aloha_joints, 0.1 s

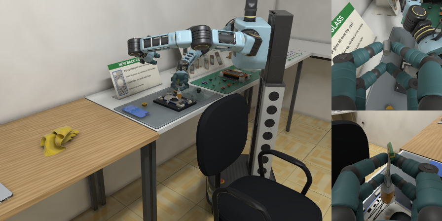R joints 58 13 -88 87 135 -15 11, 406 234 119, 0 99 -17, 100 0 0, 0, tips 19 -4 129, 19 9 129, -19 12 129, -19 -10 129. L joints 107 34 -130 51 1 91 157, 553 172 240, -24 -84 -48, -94 33 -11, 10, tips 18 13 130, 19 -13 130, -19 -6 131, -19 5 131. Torso joints 662. Base. Camera 301 1733 685, 11 -90 -43, -99 -12 0
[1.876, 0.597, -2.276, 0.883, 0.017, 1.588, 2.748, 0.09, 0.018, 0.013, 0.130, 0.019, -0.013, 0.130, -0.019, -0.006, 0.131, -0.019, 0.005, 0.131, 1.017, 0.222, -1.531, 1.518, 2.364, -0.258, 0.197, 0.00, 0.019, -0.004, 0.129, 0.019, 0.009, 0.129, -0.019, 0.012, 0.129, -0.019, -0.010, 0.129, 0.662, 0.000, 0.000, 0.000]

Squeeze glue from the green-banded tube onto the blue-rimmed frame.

[1.876, 0.597, -2.276, 0.883, 0.017, 1.588, 2.748, 0.00, 0.018, 0.005, 0.127, 0.019, 0.000, 0.125, -0.019, 0.009, 0.124, -0.019, -0.010, 0.123, 1.015, 0.245, -1.535, 1.547, 2.361, -0.252, 0.200, 0.00, 0.019, 0.012, 0.120, 0.019, -0.021, 0.108, -0.019, -0.019, 0.109, -0.019, 0.020, 0.109, 0.662, 0.000, 0.000, 0.000]
